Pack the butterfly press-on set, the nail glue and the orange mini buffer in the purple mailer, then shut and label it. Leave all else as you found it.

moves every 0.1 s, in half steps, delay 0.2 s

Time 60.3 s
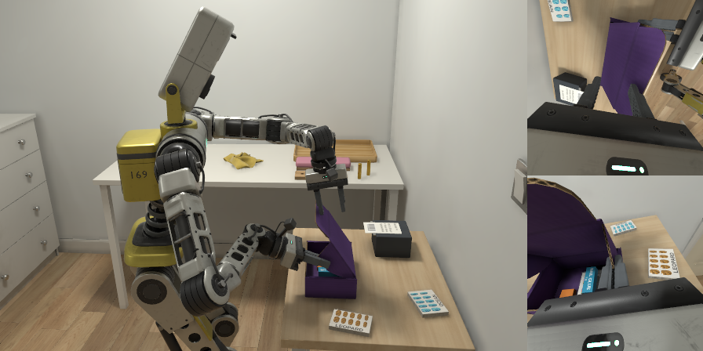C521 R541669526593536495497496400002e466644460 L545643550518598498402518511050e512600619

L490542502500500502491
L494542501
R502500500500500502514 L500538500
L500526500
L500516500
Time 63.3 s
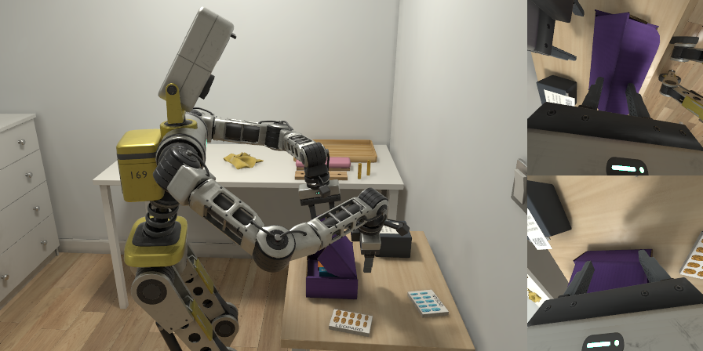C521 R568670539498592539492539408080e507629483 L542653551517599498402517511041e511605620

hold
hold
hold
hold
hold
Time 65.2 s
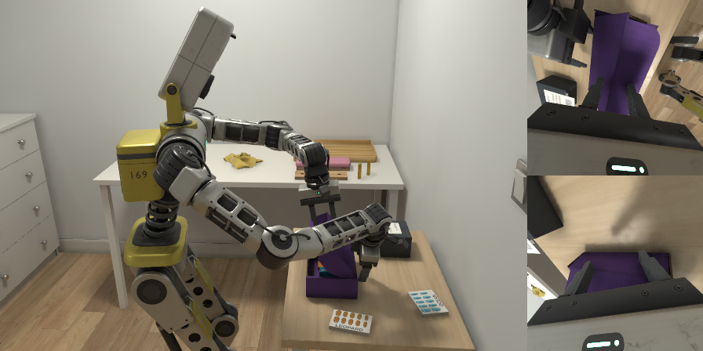C521 R566684542494591541490541409080e505634487 L541653551517599498402517511041e511605620

L492532501498500490500
L490534502500498488500
L492536501499498486500
L494536501499500486500
L498536500499500484500
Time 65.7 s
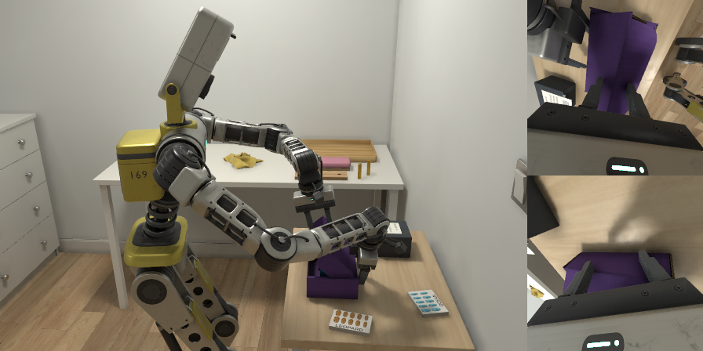C521 R565685542494591541490541409080e505634486 L539660551525597497404525510041e510609623

L502536502499500482500
L504536501497500482500
L502538502497500484503
L498536502500500488500
L496532503501498492500
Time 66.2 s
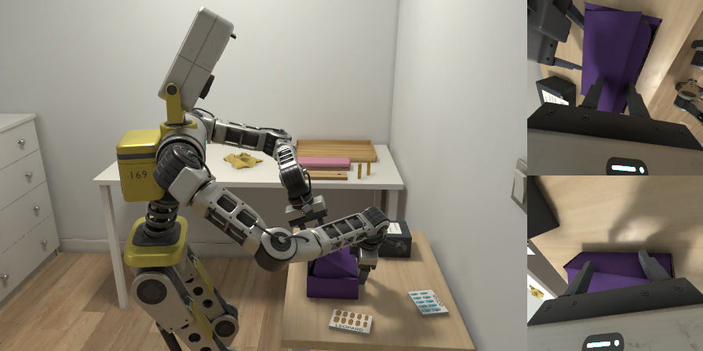C521 R566685542494591541490541409080e505634486 L537668551537593495408538510041e509614625

L498520502
L502508502500500498500
hold
L504504501
hold
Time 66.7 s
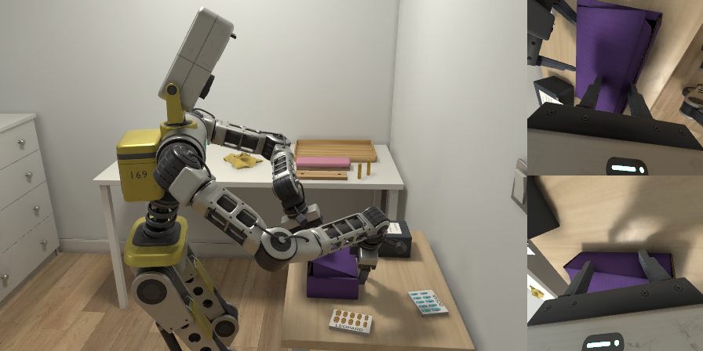C521 R566685542494591541490541409080e505634486 L536673551542591495410542510045e508616626

hold
L498506500502500512509
L492512501502500524519
L488520502503502530500
L488522500503502528500
L488534500504500520500
L492538501502500510500e497510492
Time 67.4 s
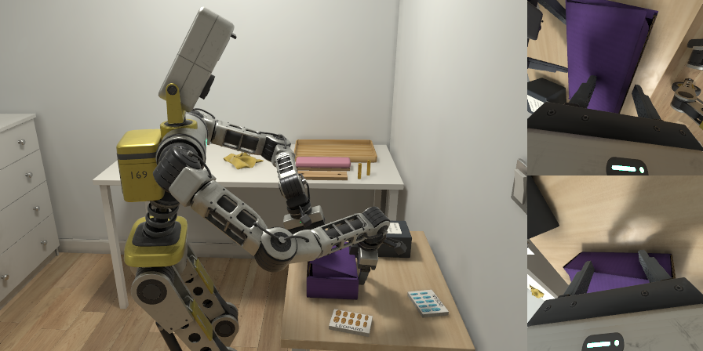C521 R565685542494591541490541409080e505634486 L534675552527596497404527511065e508618624

L496528501
hold
hold
R508484499 L500480500
R514466497 L500454502
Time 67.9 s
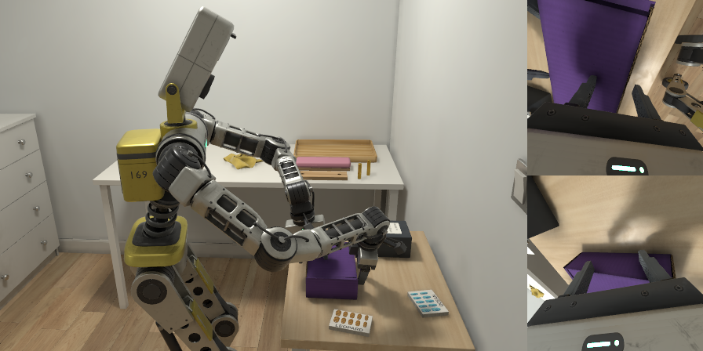C521 R565685542494591541490541409080e505634486 L533681552521598498403521511065e508619623

R516442497 L507432507499500496500
R510430498496500501485 L518430519498500488491
R493434493485500505500e519462494 L541458545497500470500
R470448489470498512478 L564490570495498450491
R452460484460498515500 L577506586493498440500
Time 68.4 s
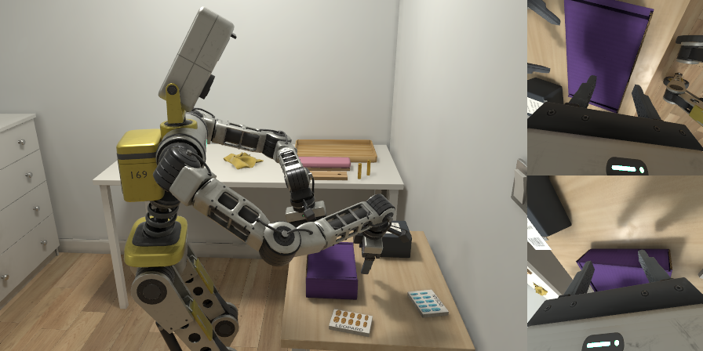C521 R568672542493592539490539408065e509627486 L536668554527596496404527511055e509612630

R446466483456498516491 L580506591492500436491
R453472486462500513500e518472511 L582504593492500436500
R466480490472500511500e515470505 L580502591492500436491
R482490493485500507500e509480502 L572502584495500440500
L564502574497500448500
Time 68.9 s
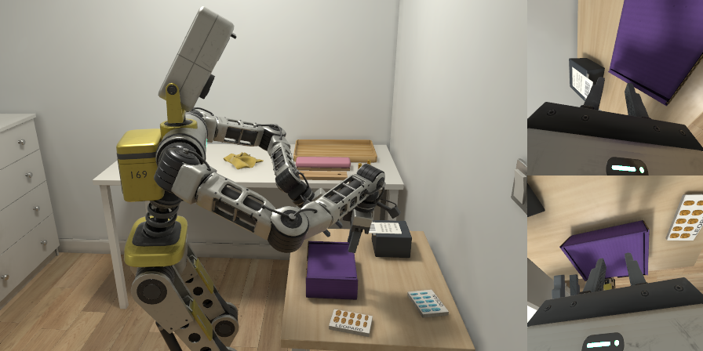C521 R556662538482598506488504401035e513619488 L556668578574567492433574507028e502616653

L559510554497500462500
L555518535497500474500
L552522515497500484500
L543522502e508510478
L524514500
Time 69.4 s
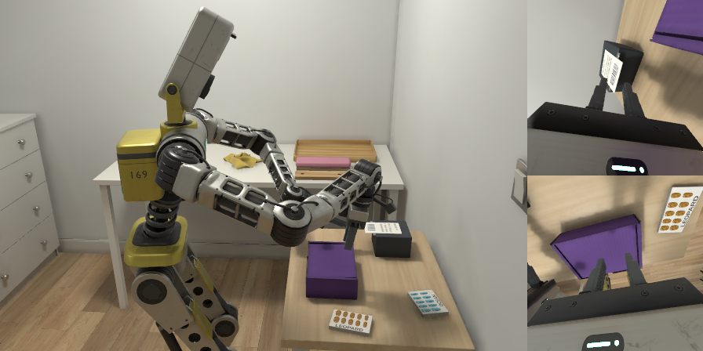C521 R555661537480598502488500401035e514619488 L573671593593536490464593504028e496623659

L508504499
hold
hold
hold
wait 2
R498500502
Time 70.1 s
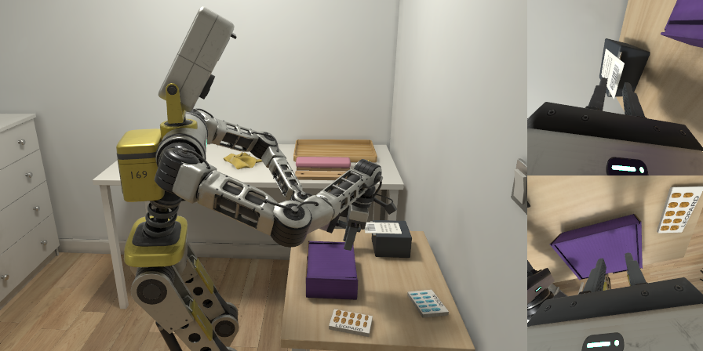C521 R555661537480598502488500401035e514619488 L577674593593535490465594503028e497623657

hold
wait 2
L512502500
L524504500502502500500
L528504497
L526500497
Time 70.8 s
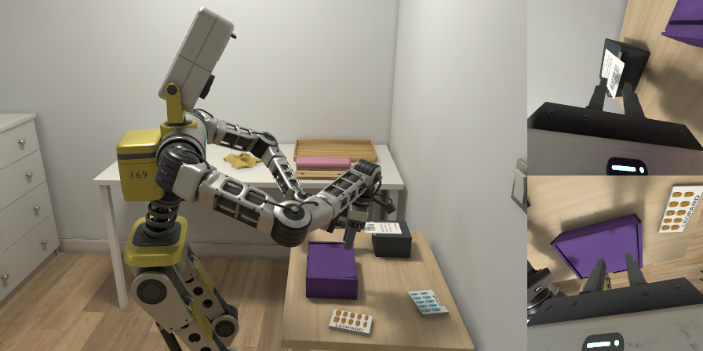C521 R555661538480598502488500401035e514619488 L579674593593535490466594504028e498623655

L516498497
hold
hold
L500502502498500500472
hold
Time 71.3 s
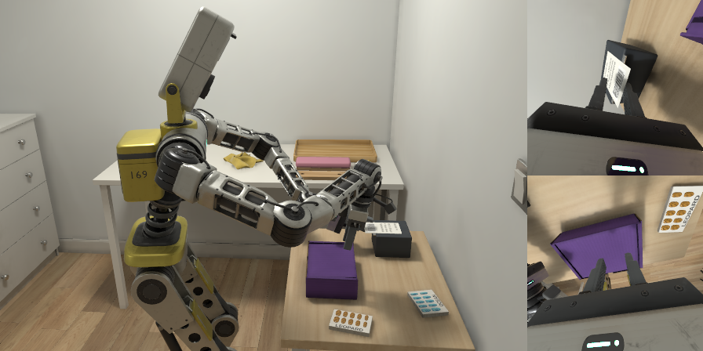C521 R555661538480598502488500401035e514619488 L583674592593535489466594505028e499623654

hold
hold
L498496500
L494480499
L488460500
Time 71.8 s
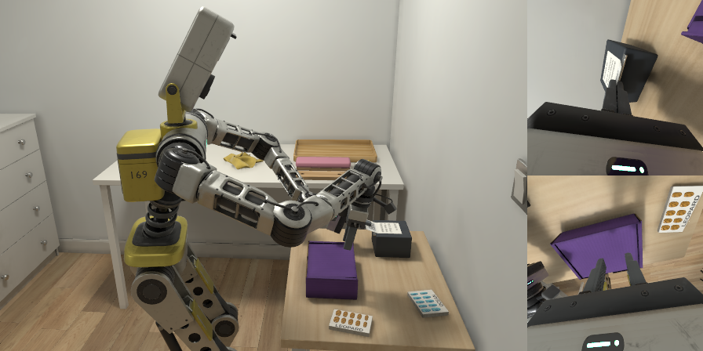C521 R555661538480598502488500401035e514619488 L583674592593535489466594504000e499623654

L481446495
L475444488e505468515
L461458466e510480498
L448478447
L436490430
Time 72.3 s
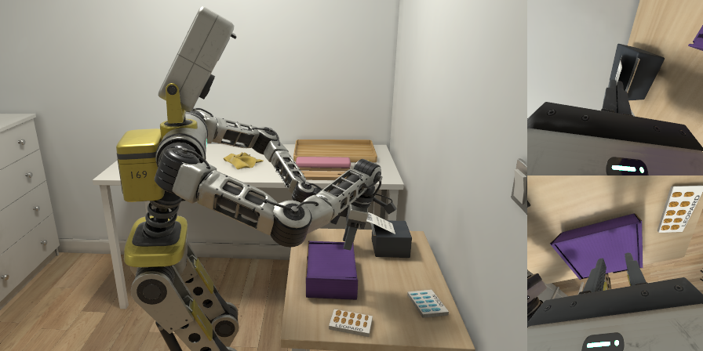C521 R555661538480598502488500401035e514619488 L578663590593535489466594504000e500617657

L431492423
L429494422
L431494421e513520439
L431494421e512520431
L431492421e509522427
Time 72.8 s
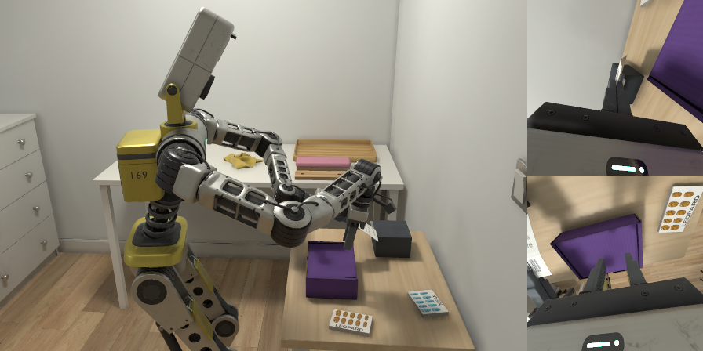C521 R555661538480598502488500401035e514619488 L561660571593535489465594504000e503623645

L434496427
L441500436
L457512453
L472520471
L487516486
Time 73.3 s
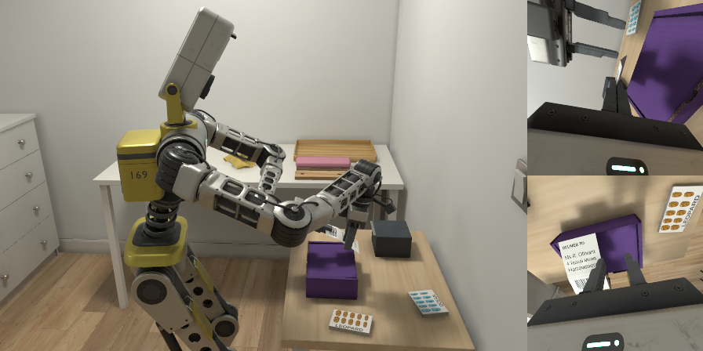C521 R555661538480598502488500401035e514619488 L544659552593535489466594504000e503629628

L497506494
hold
L500502500
hold
hold
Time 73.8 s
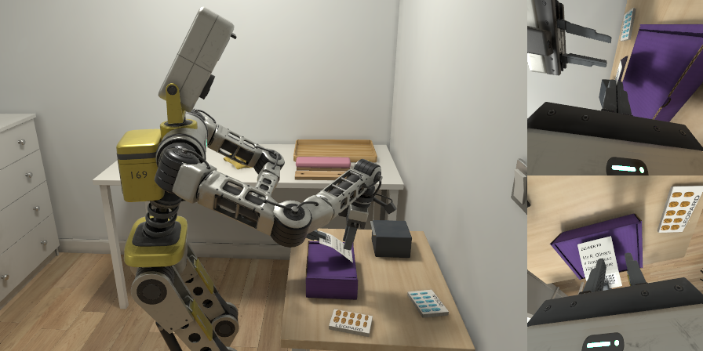C521 R555661538480598502488500401035e514619488 L541662549593535489466594504000e502631626

R504508522e509492515 L496510501
R508520543e514488530 L492522501
R509538549e511500539 L490530502
R507554539 L490530500
R504558522 L490532500
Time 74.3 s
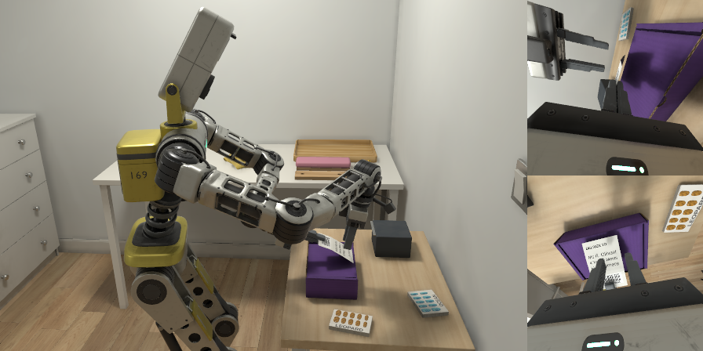C521 R556664544480598502488500401035e516618493 L540665550593535489466594504000e501632625

R501550508 L490530500
R500540500 L490528500
R500532500 L490526500
R500518500 L494516501
hold
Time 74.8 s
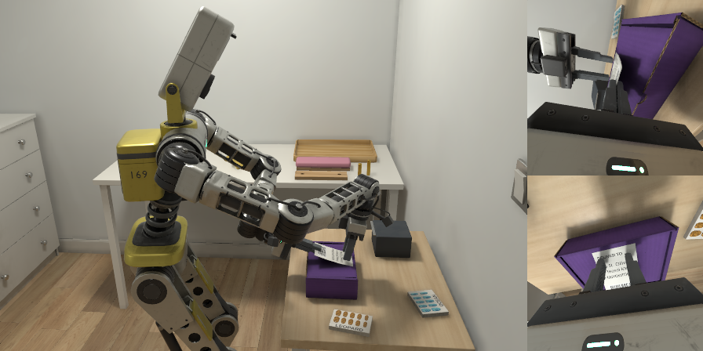C521 R556677548479598502488500401035e515623497 L537673550593535489466594504000e499637624

hold
hold
L498494500502500500512
L496490501e508492497
L486488501500500500500
